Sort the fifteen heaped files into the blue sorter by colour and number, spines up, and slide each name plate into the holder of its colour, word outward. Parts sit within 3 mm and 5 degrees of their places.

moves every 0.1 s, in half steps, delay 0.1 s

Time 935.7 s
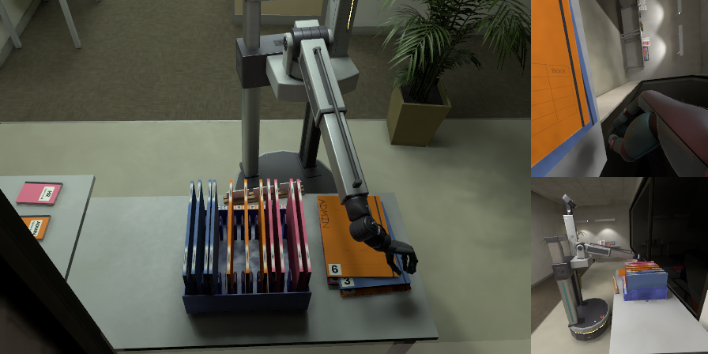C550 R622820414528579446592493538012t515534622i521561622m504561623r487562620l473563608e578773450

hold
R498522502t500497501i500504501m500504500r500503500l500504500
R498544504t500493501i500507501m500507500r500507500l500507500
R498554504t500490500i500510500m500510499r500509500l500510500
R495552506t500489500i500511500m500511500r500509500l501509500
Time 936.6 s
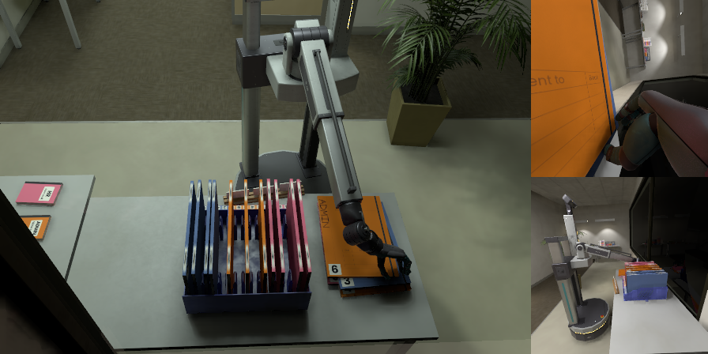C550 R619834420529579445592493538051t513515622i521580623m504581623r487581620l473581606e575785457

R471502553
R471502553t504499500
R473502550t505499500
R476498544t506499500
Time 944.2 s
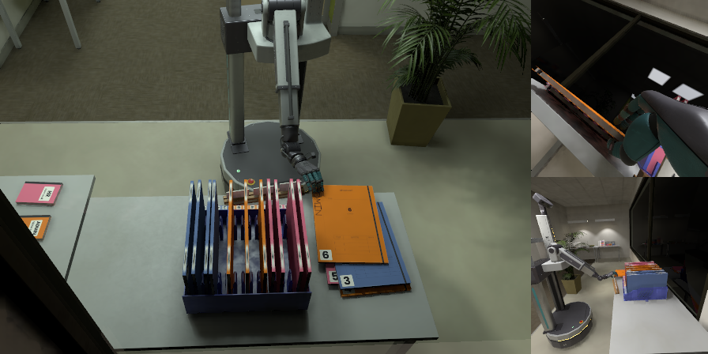C550 R564836511533556424523417449026t515527622i521568623m504568623r487569619l472571608e536815580

R498500498
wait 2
Rt501500500i500495500m500494501r500494500l501503500
Rt500502500i501490498m500492499r499495501
Rt502516499i501488497m500491498r500495501
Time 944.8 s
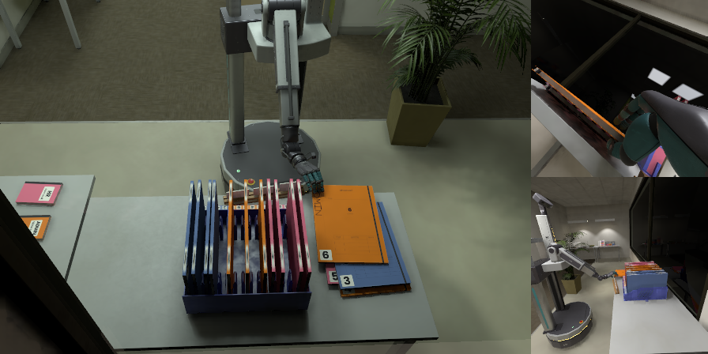C550 R563836511533556424523417449026t515526622i521567623m504567623r487568619l473571608e536815580

Ri500488497m500490496r500494500l499503500
Ri499490497m500491497r501494499
Ri499490497m500490496
Rm500490496l500501500
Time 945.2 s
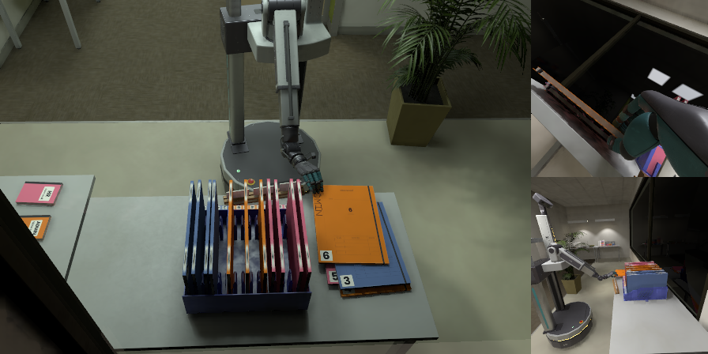C550 R563836511533555424522417449013t516531624i521559622m504559622r487559619l472575608e535815580

Ri499492497m501489495
Rm501490495
hold
Ri500493498
hold
R500496498502500502500
R502472498499498514500
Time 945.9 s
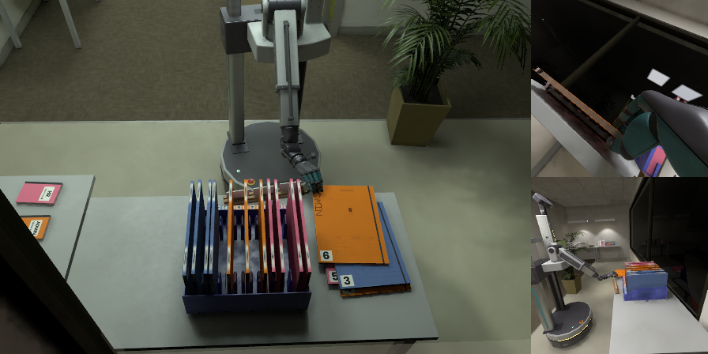C550 R563836511533555423522416450013t516530624i521558621m504558621r488558619l472576608e535815580

R506444501495496528500
R510422501486490537500
R516416502478482540500
R520418500474472538500t498509498
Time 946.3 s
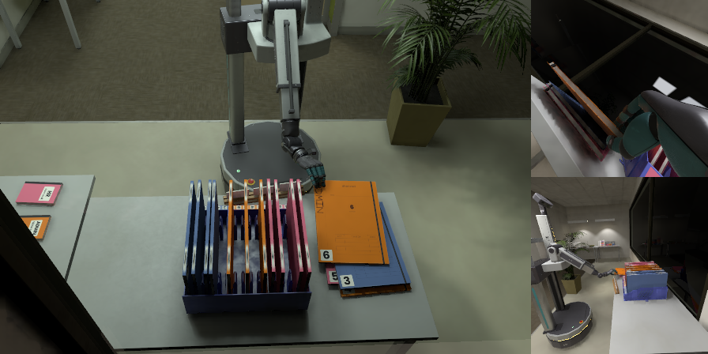C550 R565824511526555420542419458007t518533623i521558621m504552618r488558619l472576608e535801580

R524424498475466534500i500492498
R530428499477462530500t497508498
R536428498483458530500m500496498
R543428496491456531500
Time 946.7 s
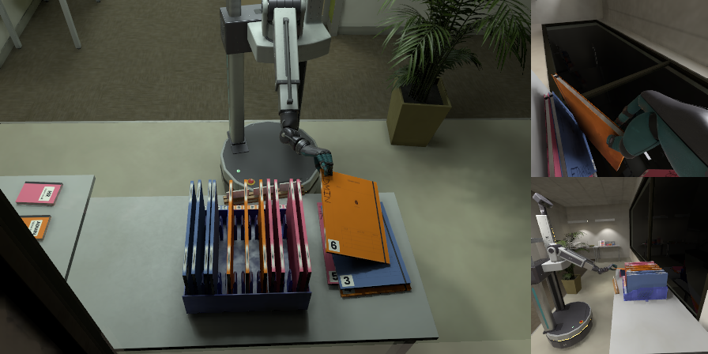C550 R571808511533548418568428485005t517532624i522555621m504551618r488558619l472576608e532787573

R549430495499458532500
R557434496506462537500
R561436494514468542500
R563442492518476544500
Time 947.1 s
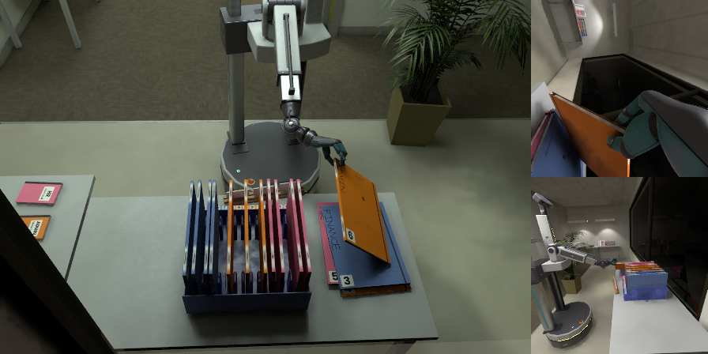C550 R582794511541558430585448507005t517532624i522555621m504550618r488558619l472576608e536765563

R567448491522480546500
R573456491521486548500
R579462492519490550500
R587470497517492550500
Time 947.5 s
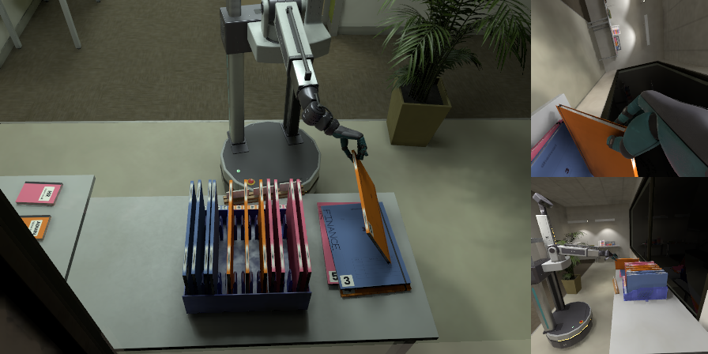C550 R596785510525579445597479513005t516532624i522555621m504549617r488558619l472576607e555743553

R591478497513494550500
R585488498508498543500
R570494501503500534500
R540498502500500520500
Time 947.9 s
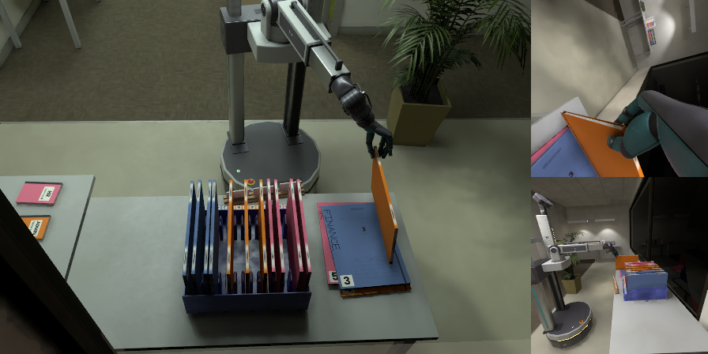C550 R614781509498588452598510516005t516532624i522554621m504550617r488558619l472576607e581731548

R512498501
hold
hold
hold
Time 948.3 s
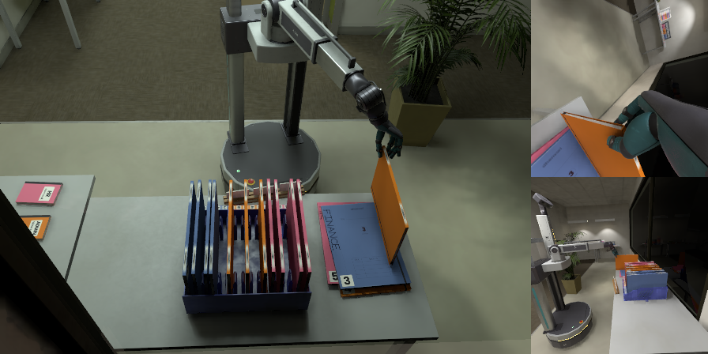C550 R617781510493587452597516516005t516532624i522554621m504550617r488558619l472576607e584730548

hold
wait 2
R498498502
hold
hold
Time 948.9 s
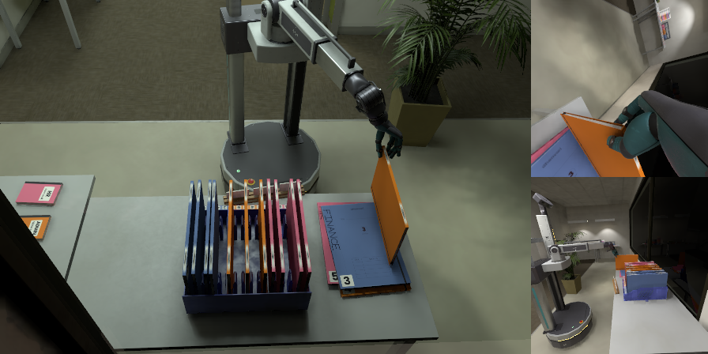C550 R617781510493587452597516516005t516532624i522554621m504550617r488558619l472576607e583730549

hold
R498500498t499505499i500498499m500498499
Rt501500500i500501500m500499500
Rt500499500m500501500r500501500l500501500
Ri500501500
Rt499499500i500501500m500502500r500502500l500502500
Ri500502500r500502500l500502500
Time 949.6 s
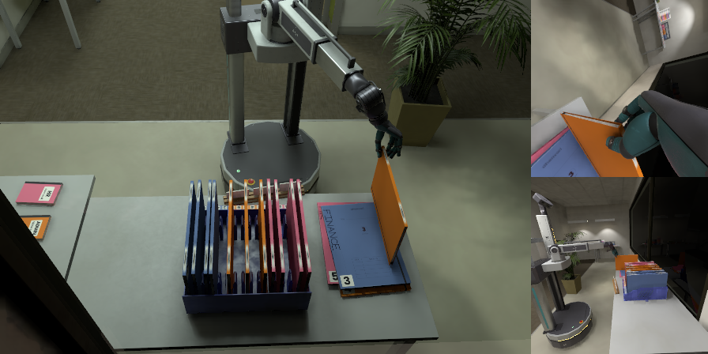C550 R617781510493587452597516516009t517530625i522556621m503551618r488559619l472577607e583731549

Rt500496499i500504500m499504500r500505500l500505499
Rt500496499i500505501m500505501r500505500l500503499
Rt499498498i500507501m500508503l500501500
Rt499501499i500505502m500507504r500502500l500498500
R498498482502500498500m500505503
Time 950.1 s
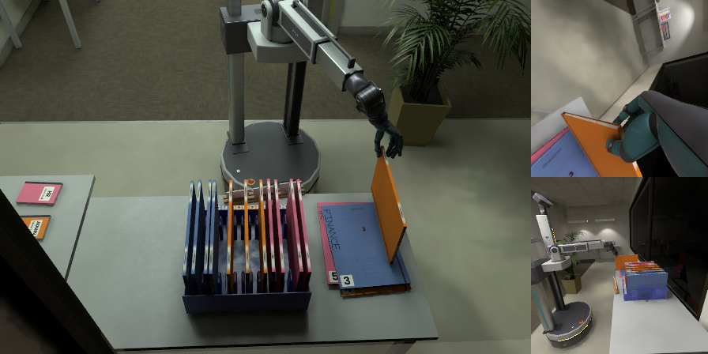C550 R617781510493587452597516516019t516527623i522562622m503558620r488565619l472580607e583731549

R497496449503498494500i499500500m500503501l500497501
R494494419505498490500i499499500m501503501
R491494403505500488500t499501499l500497501
R494492397505500488500t499502499i500501500m501502501l501497500
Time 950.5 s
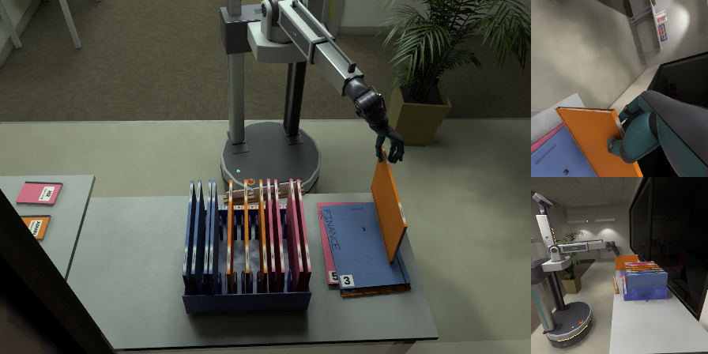C550 R616781498498589454598511517020t516528623i521564623m504563622r488565619l472577607e581730533

R492492395505498488500l501497500
R494494401505498488500i500501500m500501500l500497500
R495494413503498490500l500497500
R494496439501500492500m500501500l500497500
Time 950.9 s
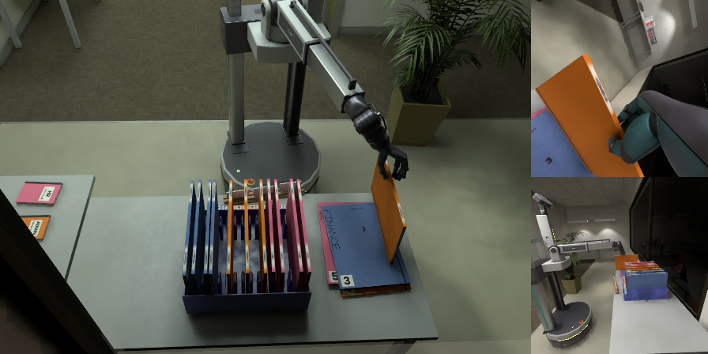C550 R616779477505591458598503518020t515530622i521565623m504564623r488565619l472573607e578731511

R495496471l500497500
R499498494l500497500
Rl500497500
hold
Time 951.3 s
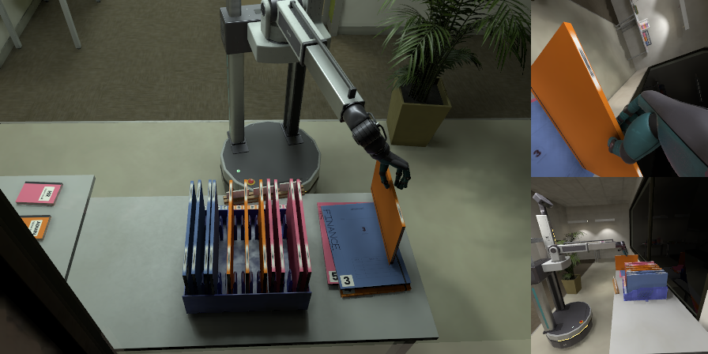C550 R615779472508591458598500518020t515530622i521565623m504565623r488565619l472570607e577731508

Rl500498500
Rt503518497i500493499m500495500r500512500l501503500
Rt505528491r501517502
Ri500493499r501517502l501504500
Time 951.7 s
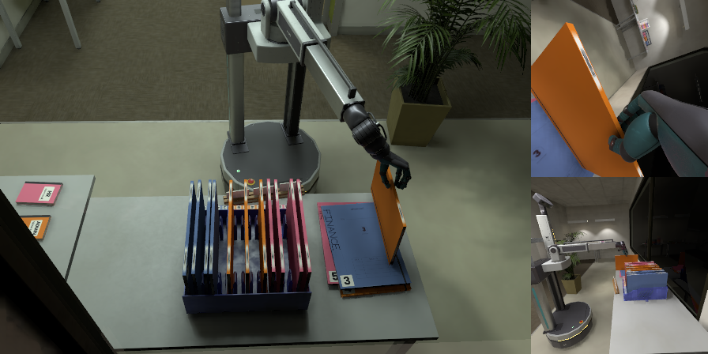C550 R615779472508591458598500518006t517541621i521563623m504561623r488574620l473570608e577731508

Rt505526486i500489497r499517500l500503500
Rt507534476m500497500r498518499l500503500
Ri499487497m499495500r498517498
Ri499484496m499492498r498517496l499503500
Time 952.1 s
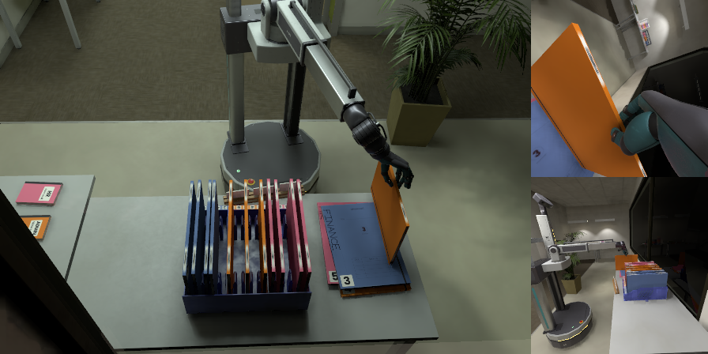C550 R615779472508591458598500518004t519547618i522567623m504564625r487596620l473574608e577731508

Rt505528480i498481496m500487496r498517495
Rr498517494
Rt504527480m502487495r499516492
Rr499516491
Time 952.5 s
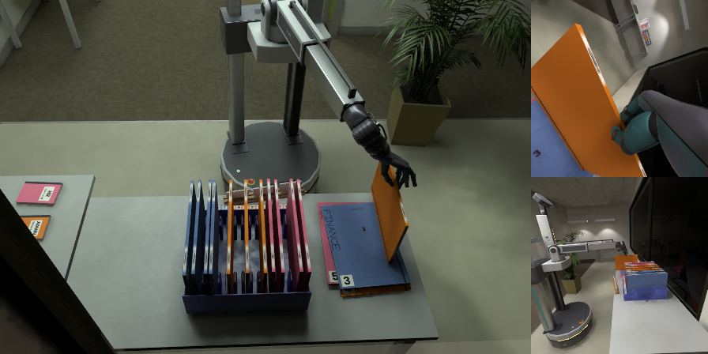C550 R615779472508591458598500518003t519547619i521567623m503563625r485617613l472576607e577731508

hold
hold
R492470501
R480440502
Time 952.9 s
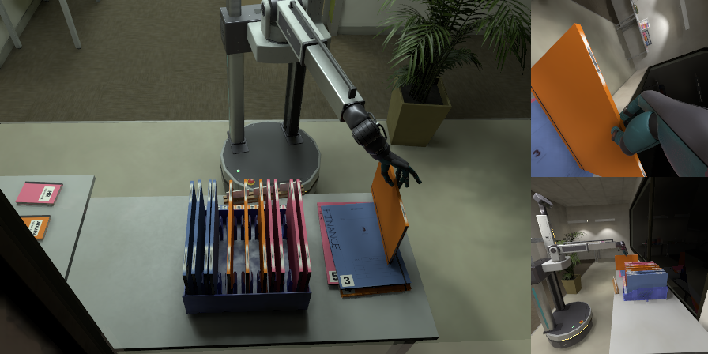C550 R615777472508591458598500518003t519546619i521566623m504563625r484628607l472576607e577729508

R451416507
R422406512500498500500
R406404515500498502500
R404404513
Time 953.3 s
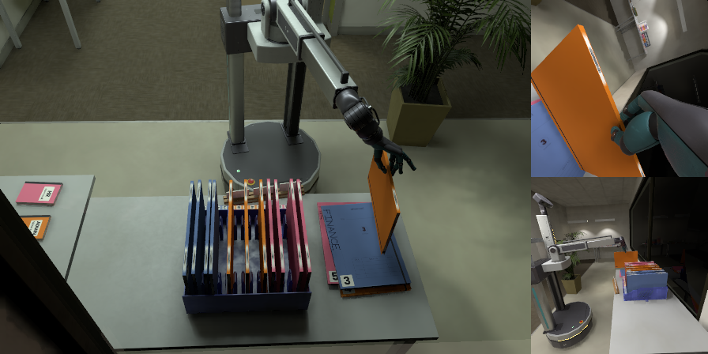C550 R601759474507590458598501519003t519546619i521566623m504563625r484628606l472576607e565713510

R406406513502498502500
R406404513
R404404513500498502500
R404406513500498502500
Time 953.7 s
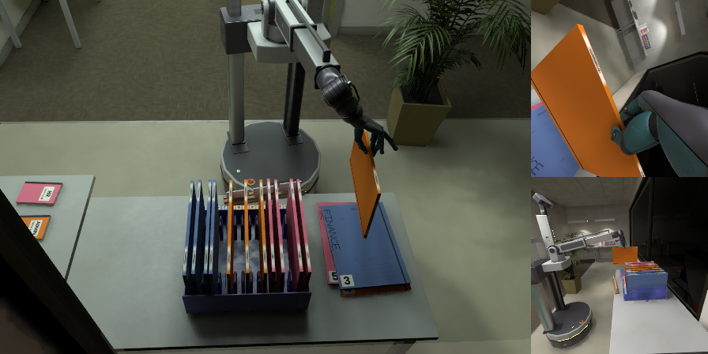C550 R582740477507591458598502520003t519546619i521566623m504563625r484628606l472576607e548696513

R402410514
R398416514502498502500
R390430515
R382446516500498502500
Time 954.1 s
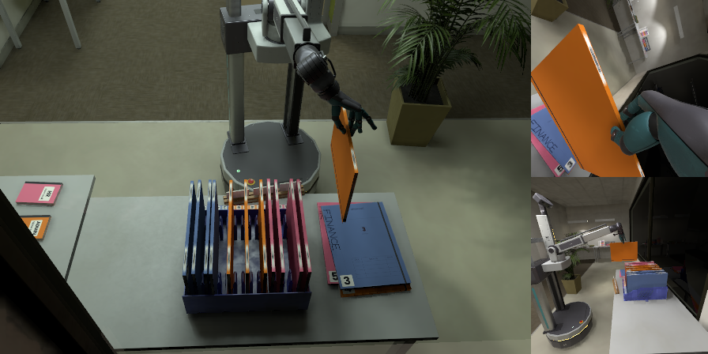C550 R561723480507591459598503522003t519546619i521566623m504563625r484628606l472576607e530681516

R376466518500498502500
R370482517502498502500
R368494517502498504500
R368496517500498504500
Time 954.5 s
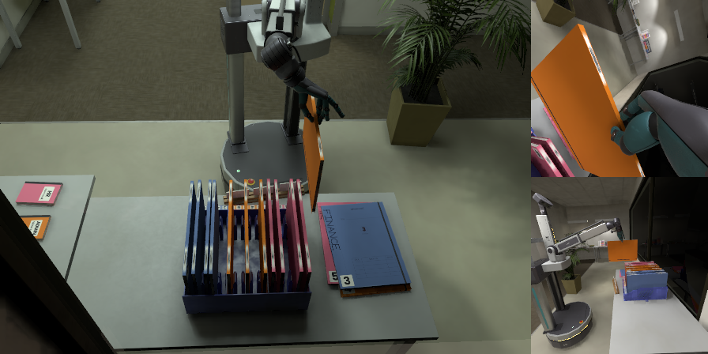C550 R534718485506591459597504523003t519546619i521566623m504563625r484628606l472576607e508677519

R369498519500498504500
R374498518
R390498515502498502500
R412498511
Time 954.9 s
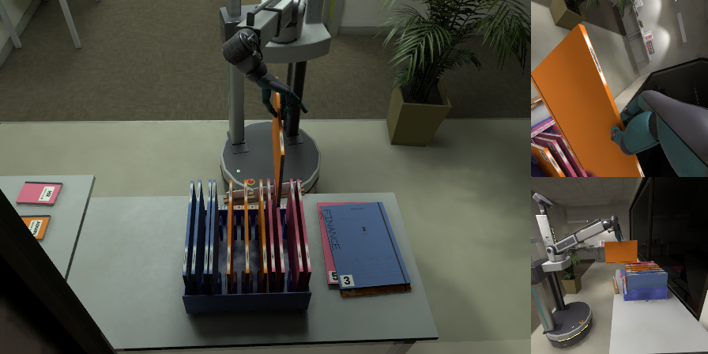C550 R509718489506591458597505525003t519546619i521566623m504563625r484628606l472576607e486676522

R451500505
R484500502500500502500
hold
hold
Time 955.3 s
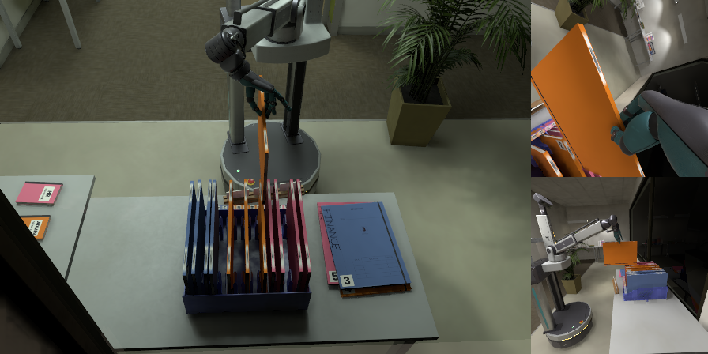C550 R503718490505591458597506525003t519546619i521566623m504562625r484628606l472576607e481676523

hold
hold
R502498498
hold
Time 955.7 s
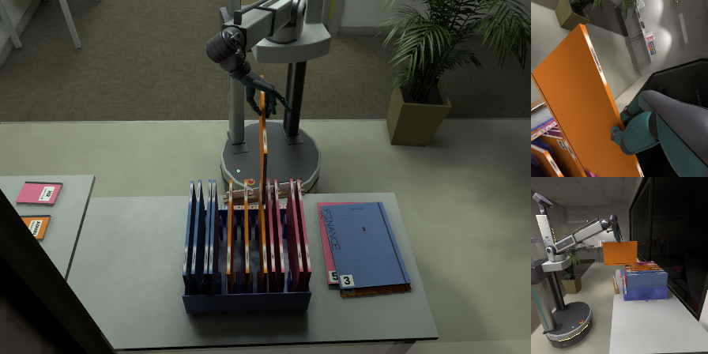C550 R503718490505591458597506525003t519546619i521566623m504562625r484628606l472576607e481676523

hold
hold
B502498500
B510493500
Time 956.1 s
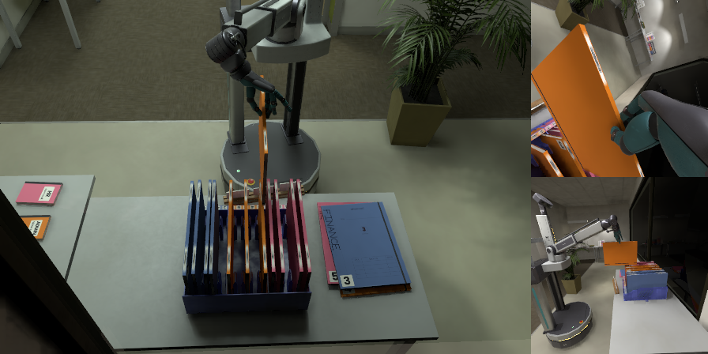C550 R503718489505591458597506525003t519546619i521566623m504562625r484628606l472576607e481676523

R500498498 B522487500
B533480500
B542474500
B549469499
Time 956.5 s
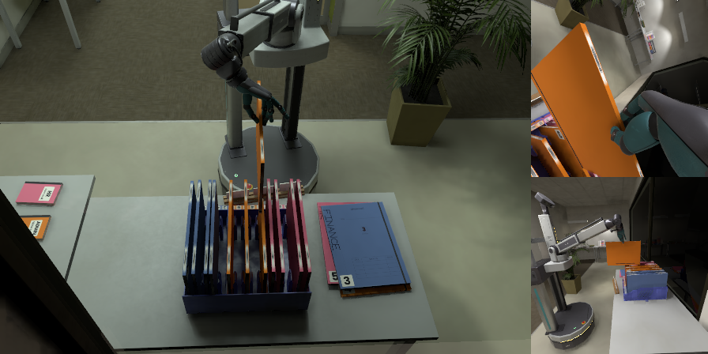C550 R498718475505591458597507525003t520546619i521566623m504562625r484628606l472576607e476676508

B553467499
B554466500
B554467500
B549469500
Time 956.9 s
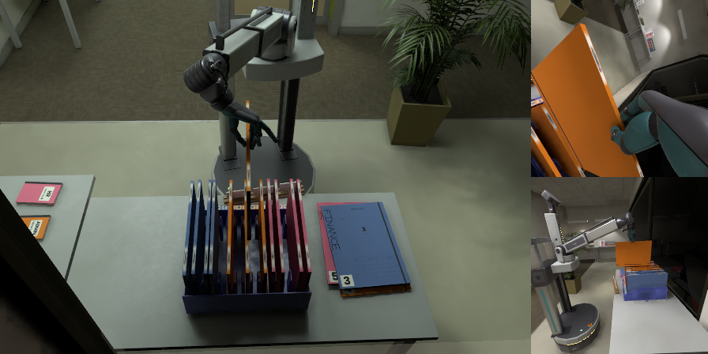C550 R489718450505591458597506525003t520546619i521566623m504562625r484628606l472576607e468676484

B542474500
B533480500
B522486499
B511493500
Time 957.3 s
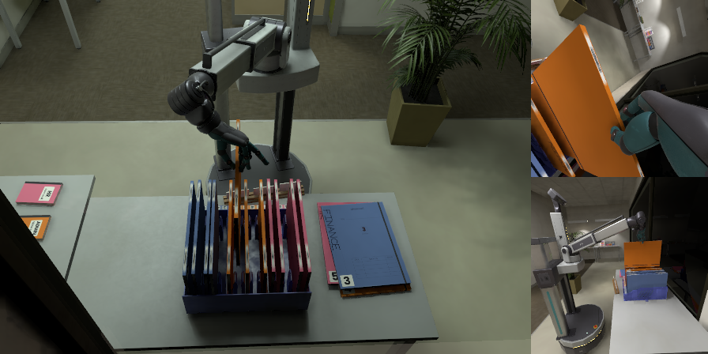C550 R484719433505591459597506525003t519546619i521566623m504562625r484628606l472576607e462676468

hold
hold
hold
hold
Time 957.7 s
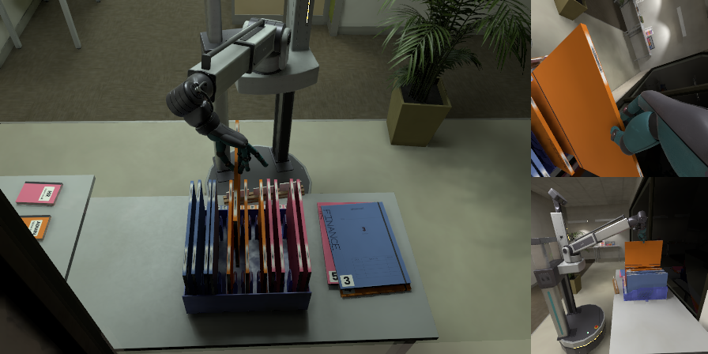C550 R484718433505591458597506525003t520546619i521566623m504562625r484628606l472576607e462676467

hold
hold
hold
R502498504500498500500
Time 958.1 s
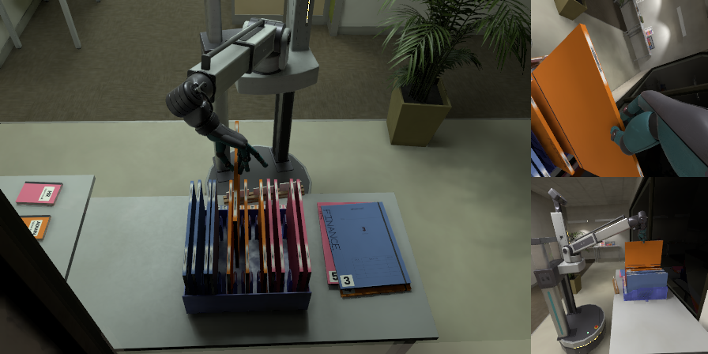C550 R484718433505591458597506525003t520546619i521566623m504562625r484628606l472576607e462676467

R503500508498498500500
R503500508498498500500
R502504504
R500534500
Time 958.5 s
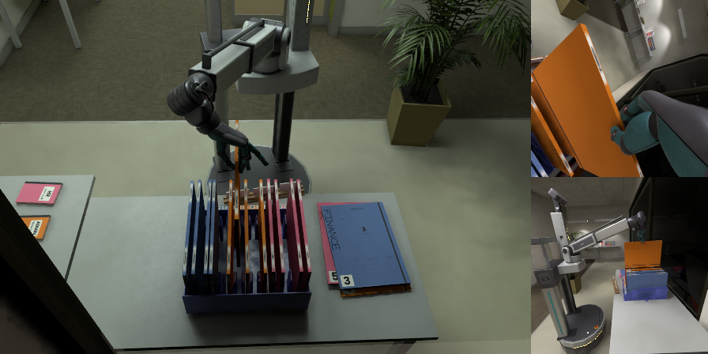C550 R484719435505590457596507526003t520546619i521566623m504562625r484628606l472576607e462677468

R500568500
R500594502
R500600502
R498604502
